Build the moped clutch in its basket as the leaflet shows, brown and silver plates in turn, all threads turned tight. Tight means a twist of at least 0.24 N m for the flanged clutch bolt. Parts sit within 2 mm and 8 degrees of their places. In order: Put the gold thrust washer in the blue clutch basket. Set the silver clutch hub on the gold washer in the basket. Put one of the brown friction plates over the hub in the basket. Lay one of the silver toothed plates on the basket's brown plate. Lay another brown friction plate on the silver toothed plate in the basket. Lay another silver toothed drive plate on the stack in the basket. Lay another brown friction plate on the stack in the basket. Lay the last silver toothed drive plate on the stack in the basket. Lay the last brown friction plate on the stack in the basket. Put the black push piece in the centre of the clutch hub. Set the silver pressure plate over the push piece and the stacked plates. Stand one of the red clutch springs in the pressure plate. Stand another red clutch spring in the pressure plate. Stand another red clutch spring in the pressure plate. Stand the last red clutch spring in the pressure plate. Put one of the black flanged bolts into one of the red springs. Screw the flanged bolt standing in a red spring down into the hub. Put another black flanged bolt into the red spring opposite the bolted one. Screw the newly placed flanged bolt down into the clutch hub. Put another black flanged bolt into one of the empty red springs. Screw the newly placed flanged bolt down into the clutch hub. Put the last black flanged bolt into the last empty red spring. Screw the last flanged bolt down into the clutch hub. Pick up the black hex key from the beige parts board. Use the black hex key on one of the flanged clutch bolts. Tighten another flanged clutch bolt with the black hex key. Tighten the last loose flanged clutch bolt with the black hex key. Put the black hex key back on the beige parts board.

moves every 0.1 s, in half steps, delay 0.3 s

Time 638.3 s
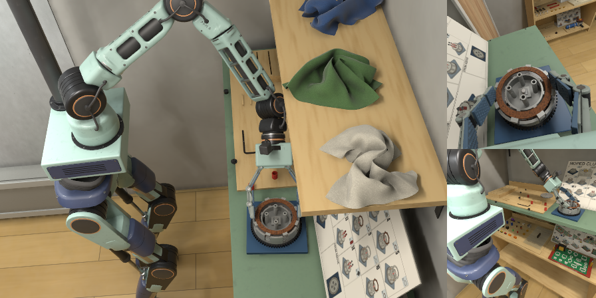C551 R508793434498559419400500502108e458688523

hold
hold
hold
R500476500
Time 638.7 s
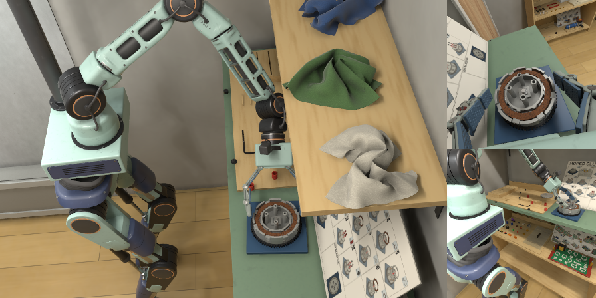C551 R508793434498559419400500502124e458688523

R499452503502502499500
R494444509504510491500
R486450518507520481500
R470460538511532472500
R452470559513540461500
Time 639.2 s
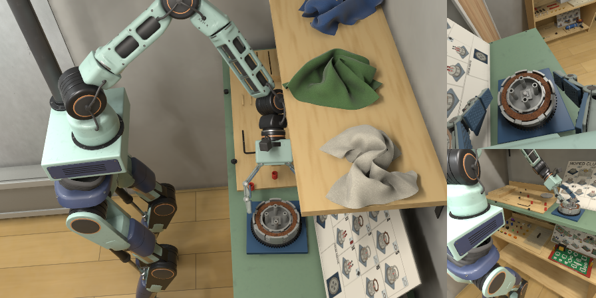C551 R508787435498560420400501503124e454681521

R436486578513546457500
R427500591513550457460
R422512594515552460460
R422520594515552464460
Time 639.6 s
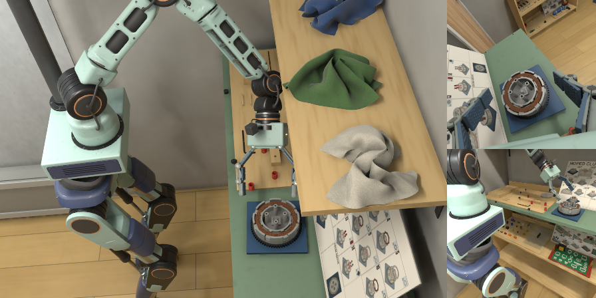C551 R500779445495567426407525528124e443671524

R426524596516552469460
R430528596516548473460
R432530599518548477460
R435530600521550480460e469488510
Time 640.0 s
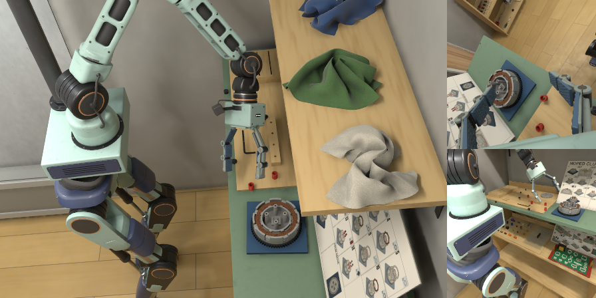C551 R484782466491576436436545562097e432664529

R442532603522550486466
R448532606522550491500
R458530609523550495500
R464530612526552500500
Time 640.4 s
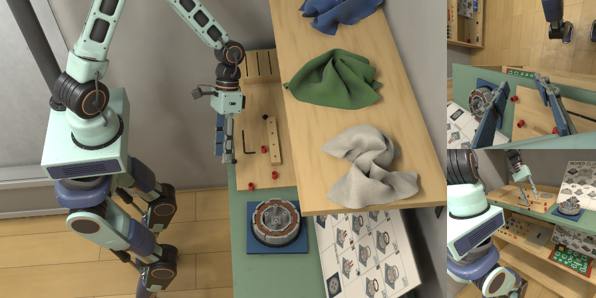C551 R470788488485586451471543585040e424661532

R477528614529552505500
R489524618532552510500
R503518618532548518500
R519514620534548521500
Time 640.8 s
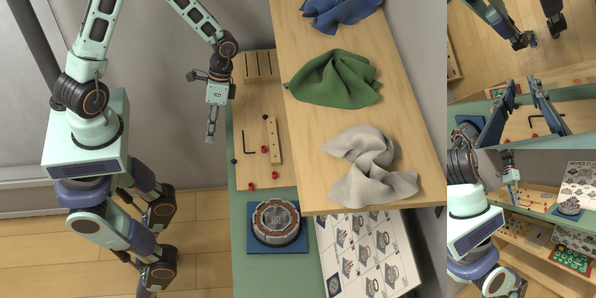C551 R462795512474593474507528596027e426661532

R536508617535546525500
R548500609534542528500e575558491
R559496602533540529500
R561494589531536527500
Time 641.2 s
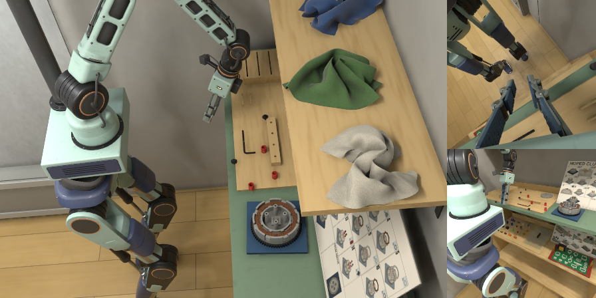C551 R464798537460591508539510591027e438669530

R549496563525530522500
R532500539518522517500
R514502519511512510500
hold
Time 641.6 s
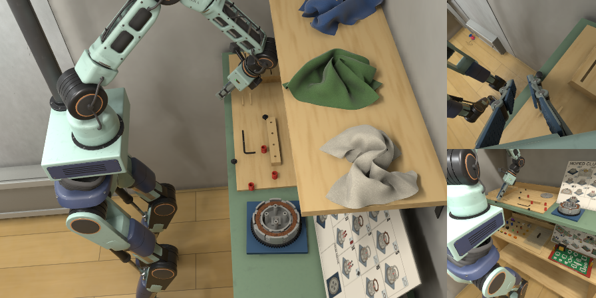C551 R477797557449576539562501579027e452682527

hold
R502500499
R501504502
R491518508
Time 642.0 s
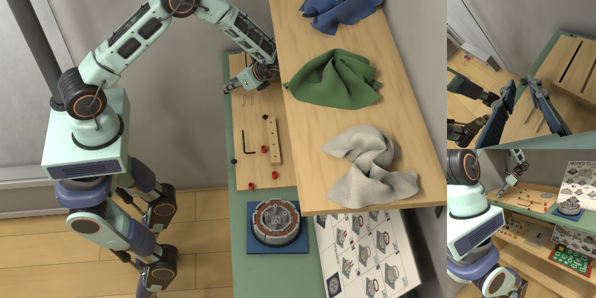C551 R479797561447571547567501574027e455685526

R482534516500502500500
R478538518
R482530516
R488516510
